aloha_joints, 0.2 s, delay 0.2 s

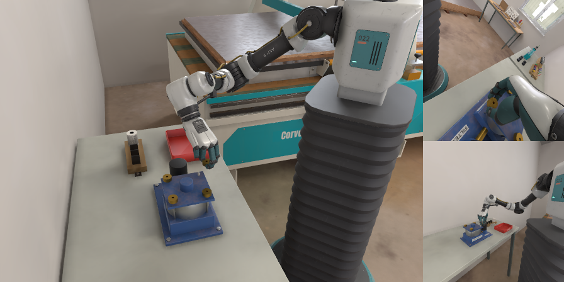R joints 9 50 106 82 -87 -50, 411 -344 161, 0 -1 -100, 38 93 -1, 17, tips 14 32 124, 24 62 125, 6 65 125, -10 43 56, -22 42 51. Torso joints 457. Base. Camera 1114 104 754, -72 -44 -53, -52 86 -1
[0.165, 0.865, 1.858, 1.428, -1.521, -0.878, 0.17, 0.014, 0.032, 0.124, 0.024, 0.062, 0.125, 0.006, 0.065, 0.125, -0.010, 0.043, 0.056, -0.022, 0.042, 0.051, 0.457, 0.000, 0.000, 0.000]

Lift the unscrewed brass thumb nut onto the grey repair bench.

[-0.293, 0.941, 2.116, 1.025, -0.992, -0.238, 0.01, 0.019, 0.062, 0.111, 0.021, 0.047, 0.120, 0.005, 0.050, 0.118, -0.010, 0.044, 0.056, -0.021, 0.041, 0.052, 0.457, 0.000, 0.000, 0.001]
